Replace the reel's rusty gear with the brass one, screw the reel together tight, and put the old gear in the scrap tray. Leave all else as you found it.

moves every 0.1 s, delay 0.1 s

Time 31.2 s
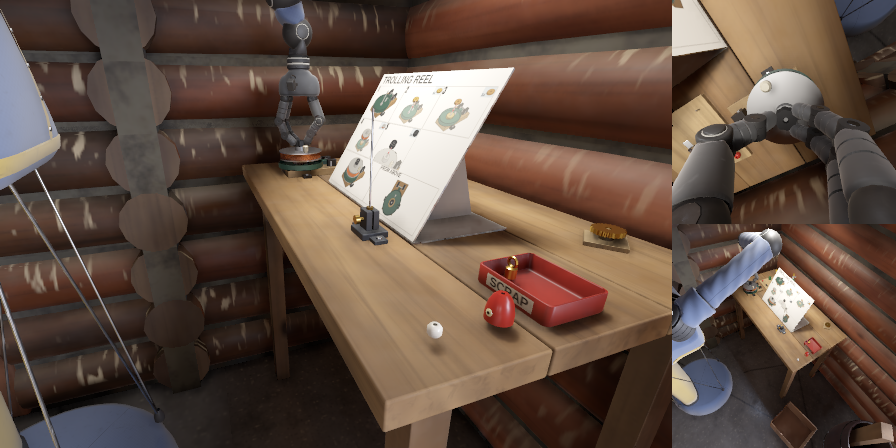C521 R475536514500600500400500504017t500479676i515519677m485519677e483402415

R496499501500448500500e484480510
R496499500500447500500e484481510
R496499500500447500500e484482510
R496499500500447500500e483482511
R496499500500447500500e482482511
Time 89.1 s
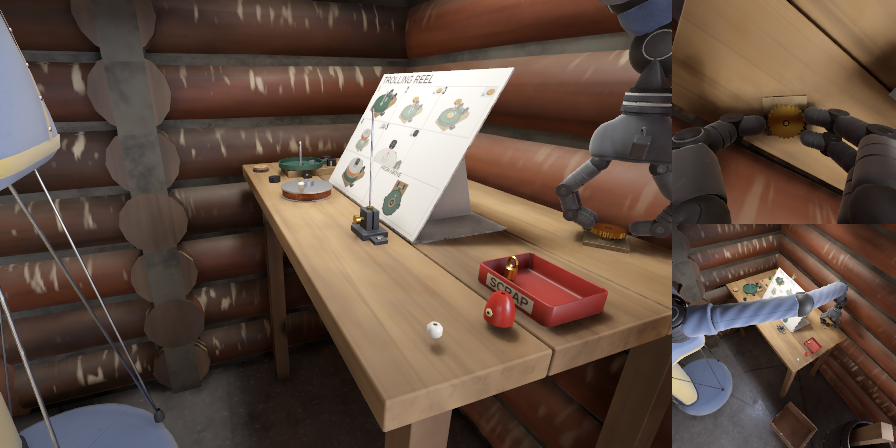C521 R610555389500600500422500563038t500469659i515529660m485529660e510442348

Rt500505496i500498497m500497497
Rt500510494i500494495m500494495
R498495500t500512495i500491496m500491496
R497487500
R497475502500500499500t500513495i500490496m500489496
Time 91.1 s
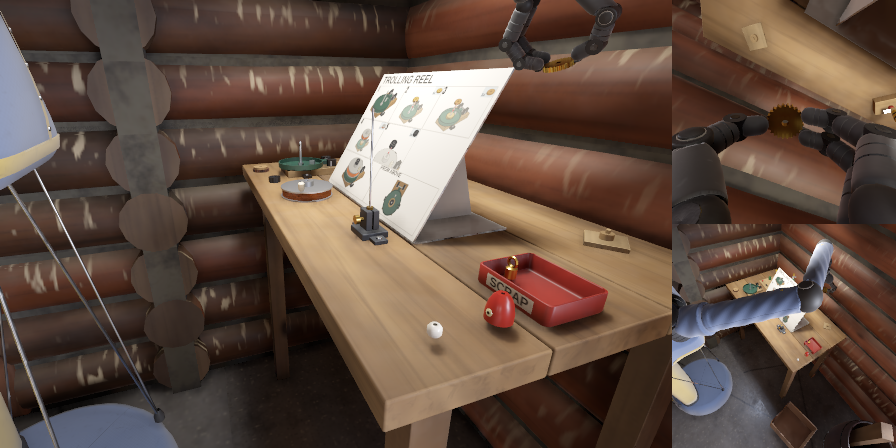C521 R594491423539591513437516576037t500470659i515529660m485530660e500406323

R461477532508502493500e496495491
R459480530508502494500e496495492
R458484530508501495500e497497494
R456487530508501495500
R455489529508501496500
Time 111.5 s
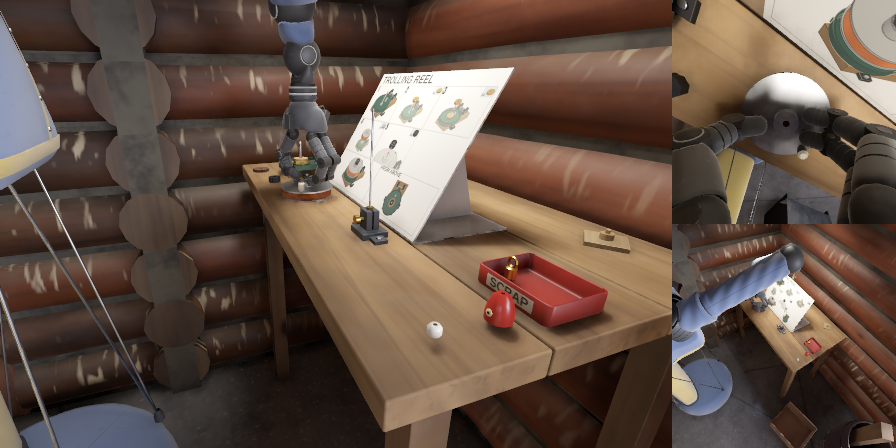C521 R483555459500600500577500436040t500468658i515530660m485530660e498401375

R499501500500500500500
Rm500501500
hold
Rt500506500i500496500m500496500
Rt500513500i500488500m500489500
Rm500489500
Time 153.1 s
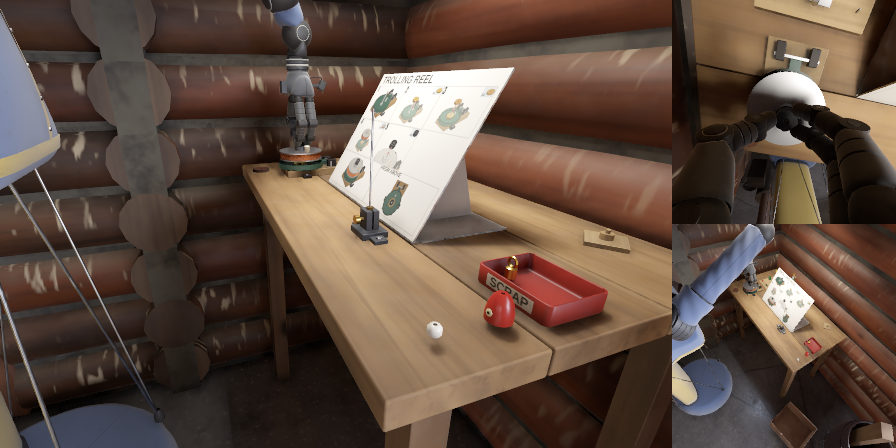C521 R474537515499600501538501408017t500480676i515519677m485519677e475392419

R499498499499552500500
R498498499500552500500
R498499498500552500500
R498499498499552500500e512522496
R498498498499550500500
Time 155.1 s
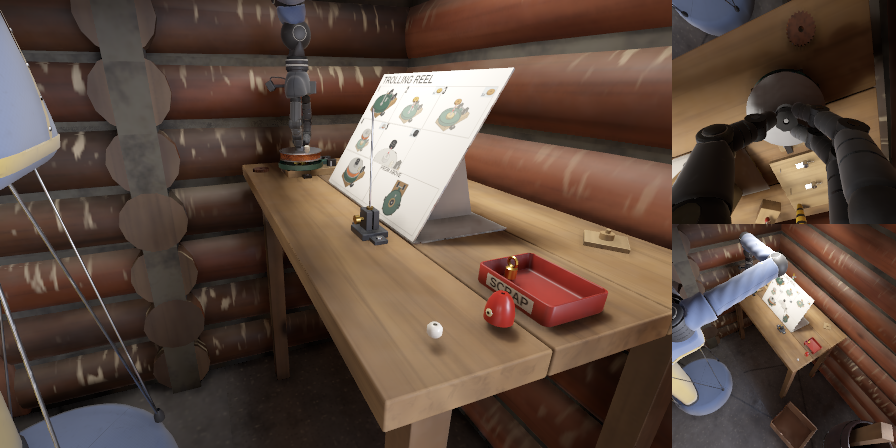C521 R474537514500600500525500597017t500480676i515519677m485519677e495431410

R499499501500537500500e498495502
R499499501500520500500
hold
hold
Rt500523490i500483494m500484494
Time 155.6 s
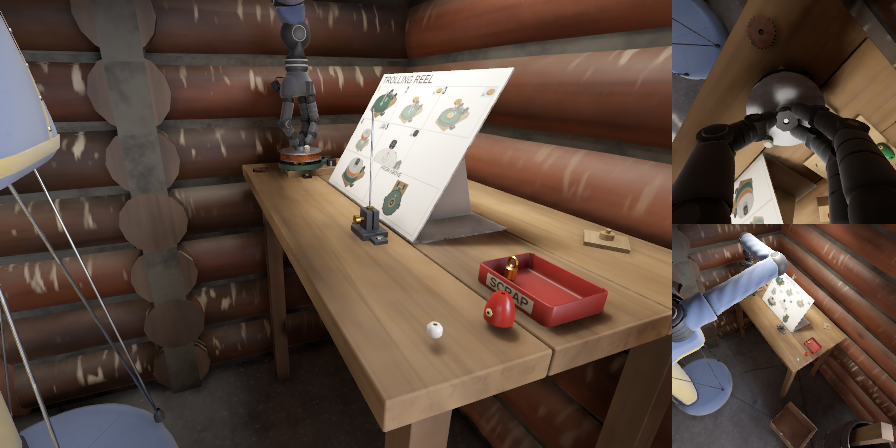C521 R474537514500600500556500583019t500479676i515520678m485520677e494430411

Rt500510497i500493498m500493498
Rt500499500i500501500m500501500
Rt500498500i500502500m500502500
Rt500498500i500503500m500503500
Rt500497500i500504500m500504500
Rt500494500i500507500m500507500
R499499500t500494500
Rt500496500m500504501
hold
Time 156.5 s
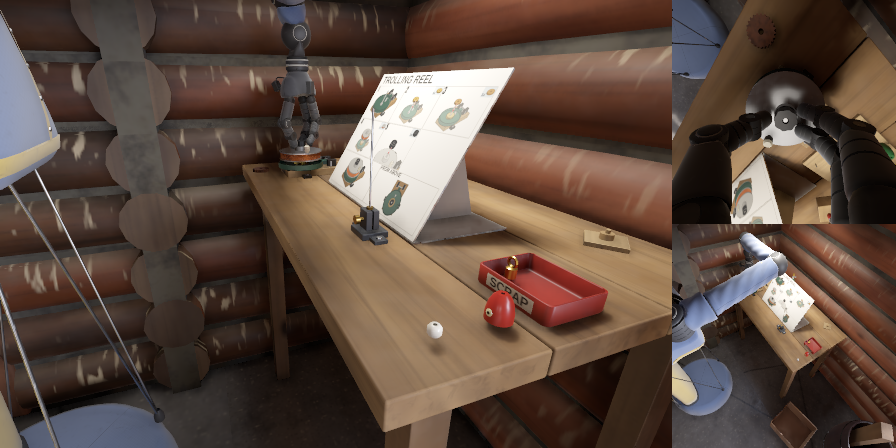C521 R474537514500600500556500583033t500472676i515527678m485527677e494430410

R498499500500499500500
R498499500500483500500
R499499500500464500500
R499499501500453500500e495485504
R499499501500451500500
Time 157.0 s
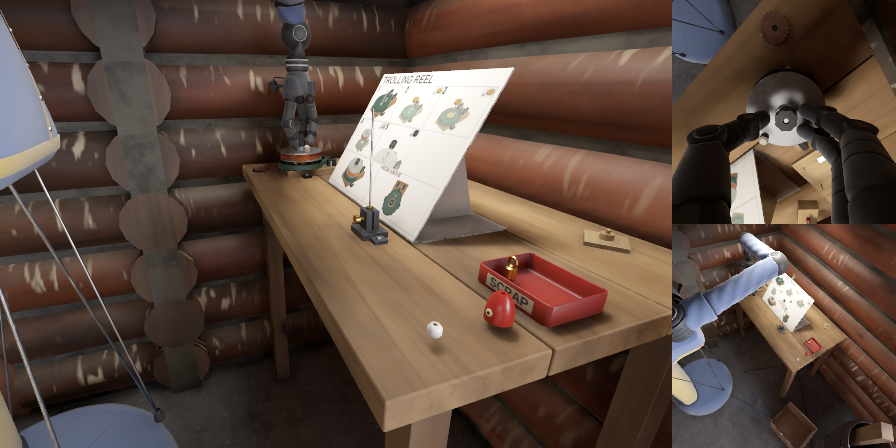C521 R474537514500600500532500595036t500470676i515528678m485529678e494428410

R499498501500451500500
R499499500500451500500e494485504
R500498500500451499500
R499498501500451500500
R499499501500450500500e493483504
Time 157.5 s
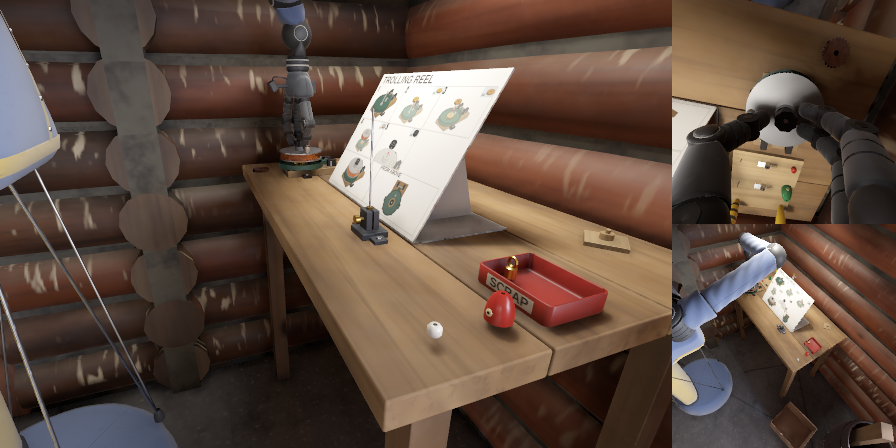C521 R475537514500600500444500583036t500470676i515528678m485529678e491418412

R499499501500450500500
R499498501500449500500e491481504
R498499501500449500500
R499498501501449500500e489481506
R499499501501449500500
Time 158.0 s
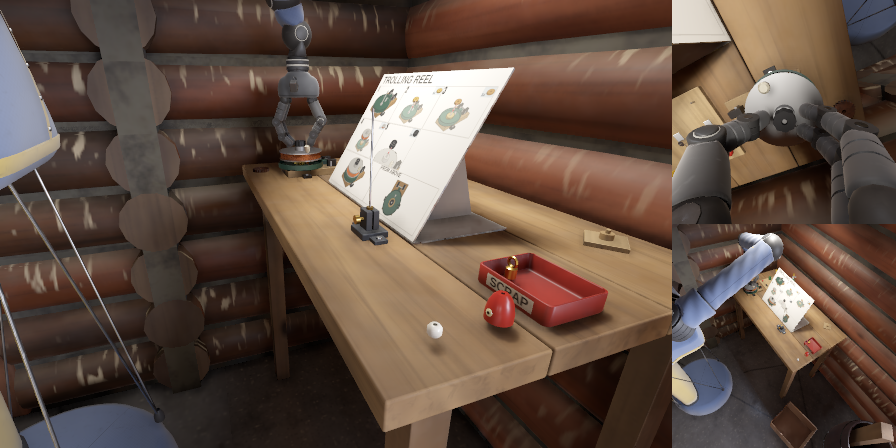C521 R474537514500600500400500493036t500470676i515528678m485529678e485405415

R499499501500448500500
R498499501500448500500e486482509
R498498501500449500500
R498498500501448500500
R498499500501447500500e484481509
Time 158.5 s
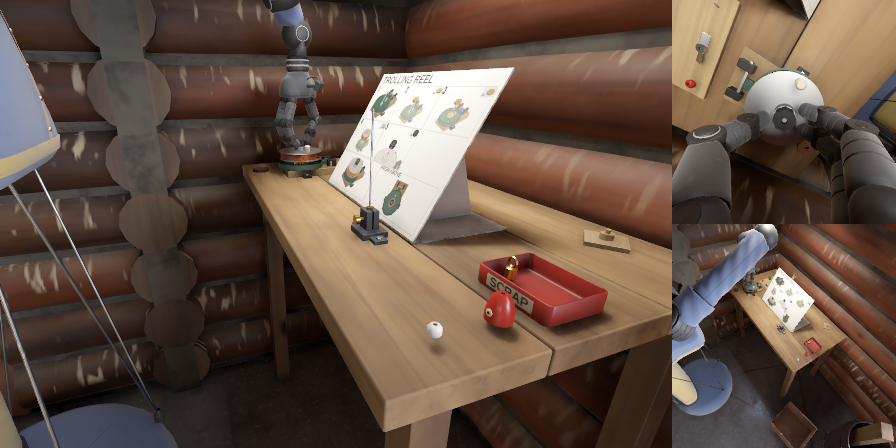C521 R474537515500600500441500419036t500470676i515528678m485529678e478396418

R498499500500446500500
R498498501500446500500
R498499501500446500500e480483512
R499498500500446501500
R498498499500446501500
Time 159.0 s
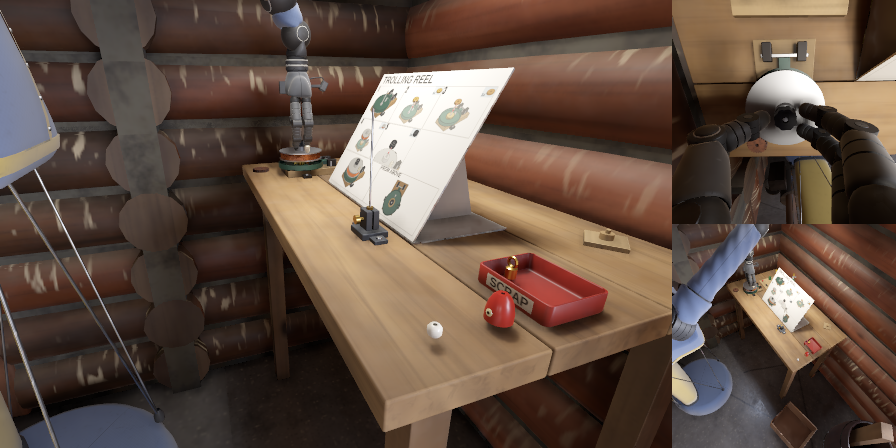C521 R474537515500600500537500407036t500470676i515528678m485529678e468385424

R498499499501446500500e477485513
R498499500501446500500
R499498500501447500500
R499498500500460500500
R499499499500482500500
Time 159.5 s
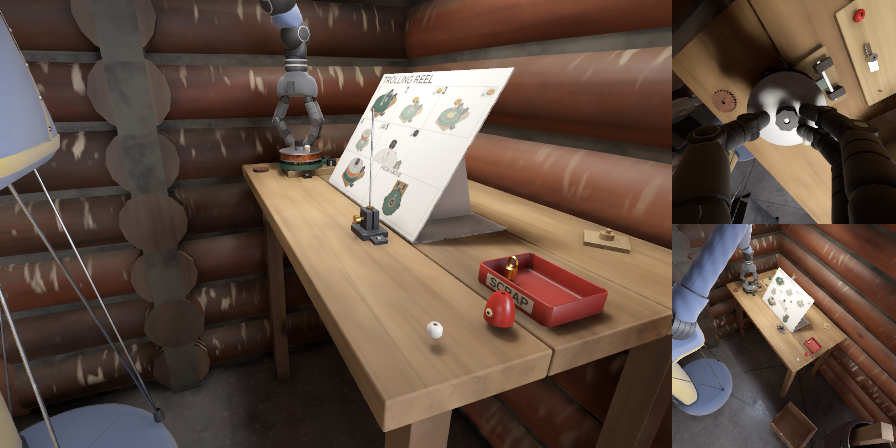C521 R474537515500600500598500482036t500470676i515529678m485529678e455376430

hold
hold
Rm500499500
Rt500509500i500492500m500490500
Rt500511500i500489500m500488500
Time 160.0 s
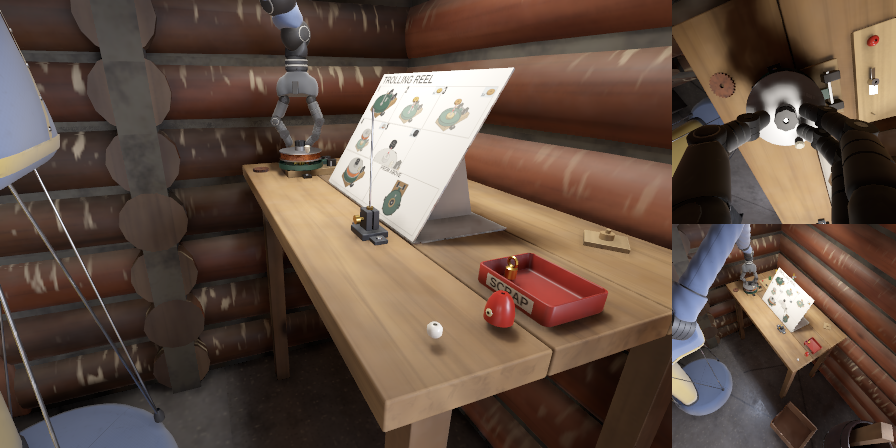C521 R474537515500600500600500498036t500470676i515529678m485528678e453375431

Rt500504500i500497500m500499499
Rt500506498i500495499m500494498
R499499500t500517493i500487495m500486495
Rt500523489i500481493m500481493
R499499501500513500500t500518492i500486495m500486495e519513492
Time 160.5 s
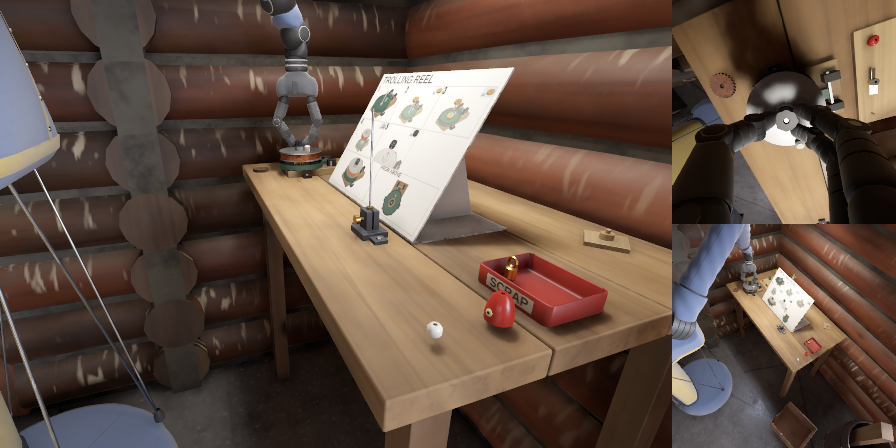C521 R474537515500600500600500498019t500479676i515521677m485519677e453375431

R499498501500532500500t500519492i500485495m500485495e548532477
R500498501500546500500t500521491i500483494m500483494e556542472
R500498500500551500500t500523490i500481493m500480493
R499498500500552500500t500526488i500480492m500478492
R499498500499552500500t500527487m500479491
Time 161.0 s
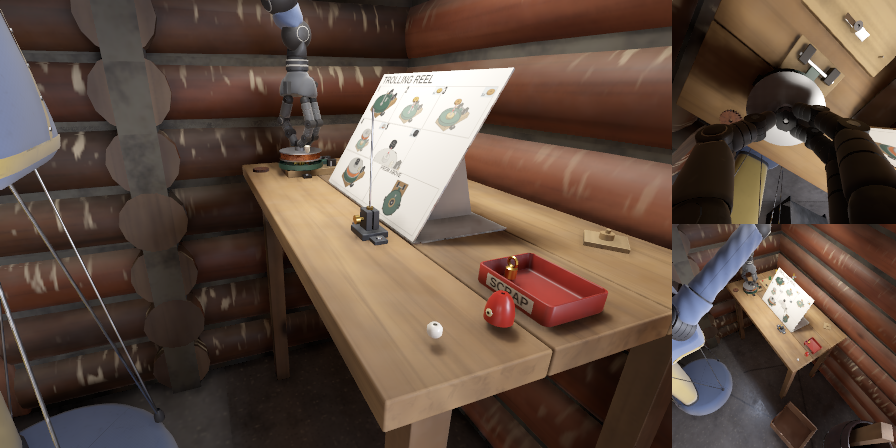C521 R474537515500600500576500435018t500479676i515519677m485519677e471388422

R499498500499552500500
R499498500500552500500i500480492
R499498499500552500500e515522494
R499498499500552500500
R499498499499552500500
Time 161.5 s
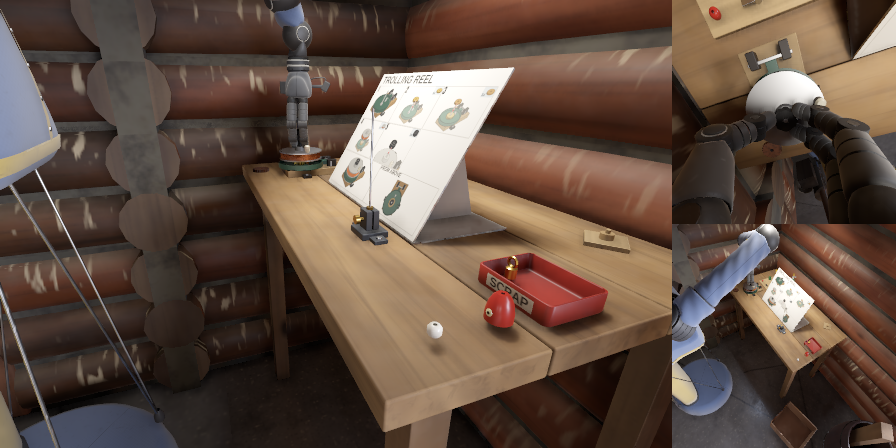C521 R474537515499600501489501401017t500479676i515519677m485518677e481399417

R498498499499552500500
R498498499499550500500
R498498499500547500500e506513498
R498498499500545500500
R498498499499547500500e506515499
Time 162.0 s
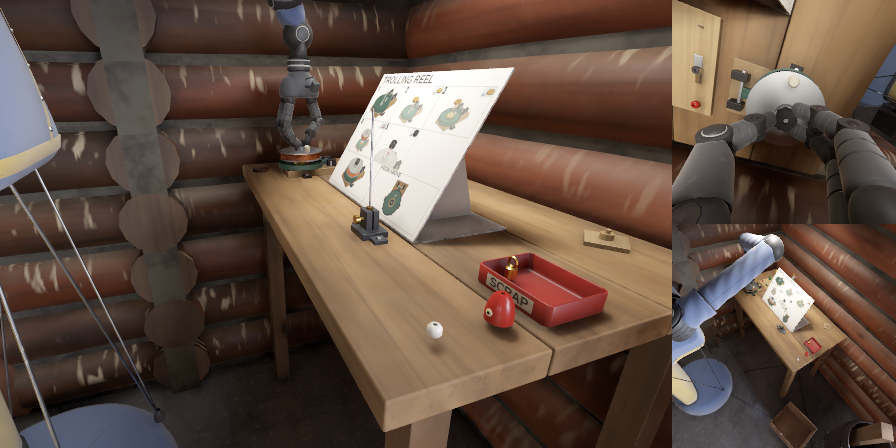C521 R475537515500600501414500449017t500479676i515519677m485518677e487410414

R498498499499550500500
R497498499499550500500
R497498499500549500500e507519498
R497498499500549500500
R497498499499550500500
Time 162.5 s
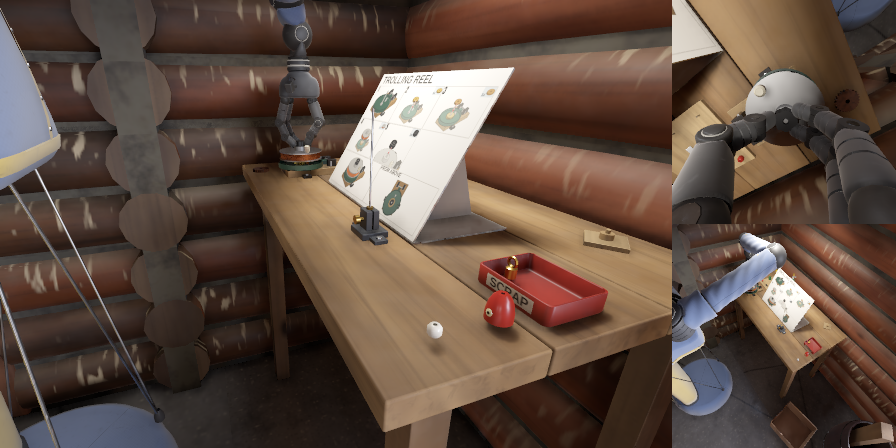C521 R475538514500600501407500537017t500479676i515519677m485519677e491418412

R497498500499550500500e504518501
R497498500500549500500
R497498500500542500500e500503501
R498498500499533500500e494485504
R498498501499529500500e491477506
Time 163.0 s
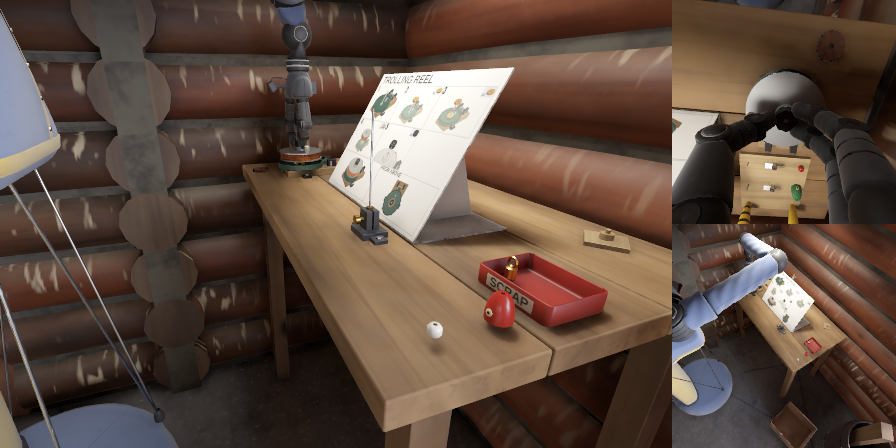C521 R475538514500600500467500594017t500479676i515519677m485519677e493425411

R498498501500528500500t500526488i500482493e492478504
R498498500500528500500t500521491i500486495m500484494e493483504
R498498500500528500500t500520491i500487495
R498498500500528500500t500523490i500484494m500482493e502507500
R499498500500528500500t500526488i500482492m500479491e500503502
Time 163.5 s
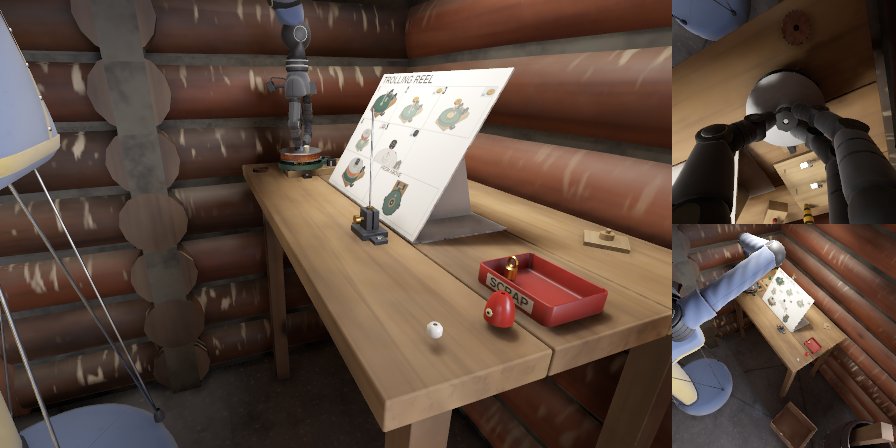C521 R474538514500600500519500598018t500479676i515519677m485519678e490416412

R499498500500528500500t500527487i500481492m500478491e497495503
R499498500500528500500
R499498500500519500500
R500498500500508500500
hold
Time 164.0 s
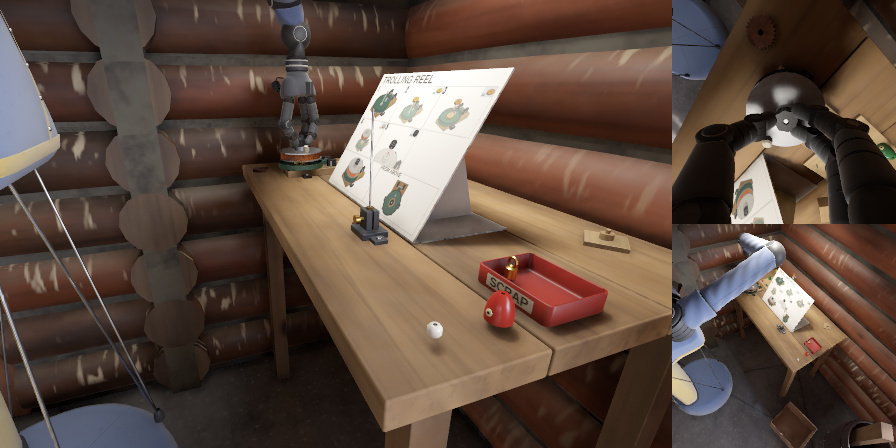C521 R474538514500600500557500582017t500480676i515519677m485519678e490416412

hold
Rt500517493i500489496m500486495
Rt500503499i500498499m500497499
Rt500499500i500501500m500501500
Rt500498500i500502500m500502500
Rt500497500i500503500m500503500
Rt500494500i500506500m500507500
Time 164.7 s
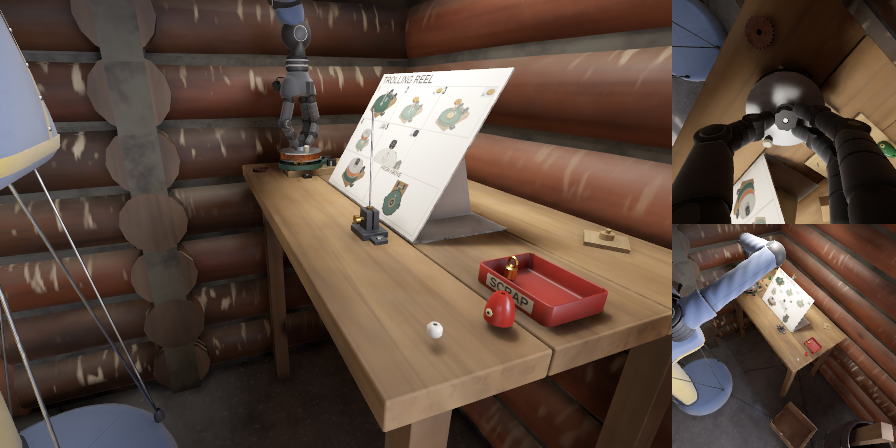C521 R474537514500600500558500581023t500476676i515521678m485522678e490416412

Rt500488500i500513500m500511500
Rt500491500i500511500
Ri500507500m500506500
Ri500502500
R498495500
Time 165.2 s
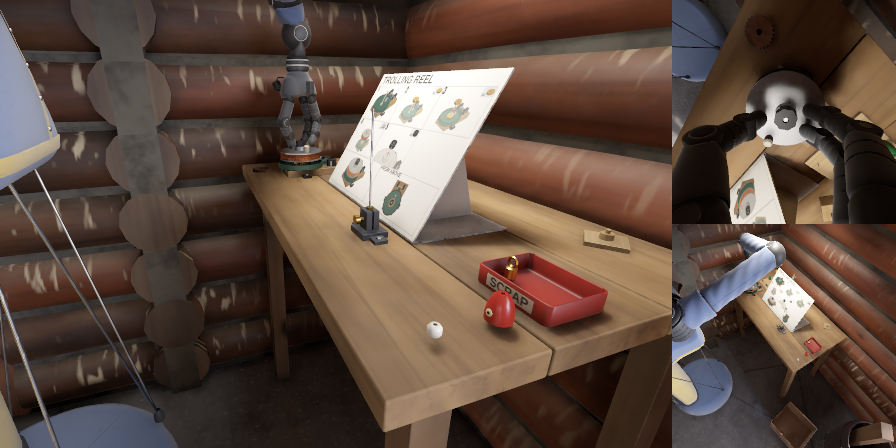C521 R474537514500600500558500581045t500466676i515534678m485533678e490417412

R498485500e497491500
R496477501500498500500e494483501
R489473503500493500500e492482504
R481477505500487500500
R476484506500484500500
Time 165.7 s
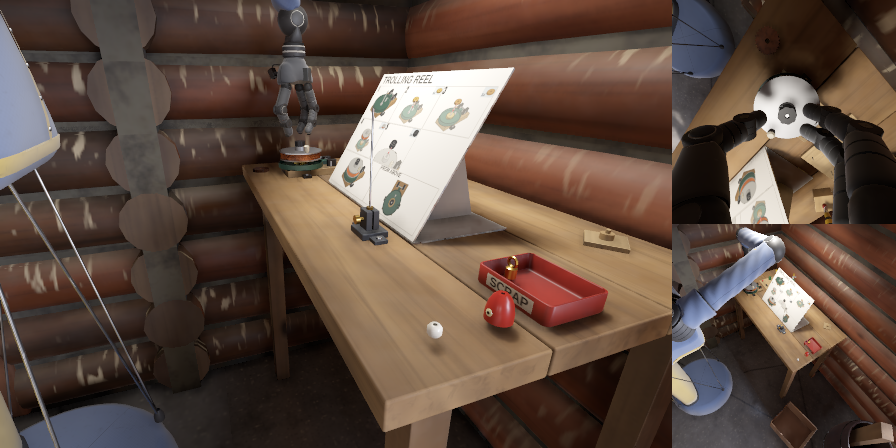C521 R471528514500600500552500585046t500466676i515534678m485533678e488410412

R473492507499482500500
R472500507499482500500
R472506507500482500500
R474511506500482500500
R476515506500482500500e492504515
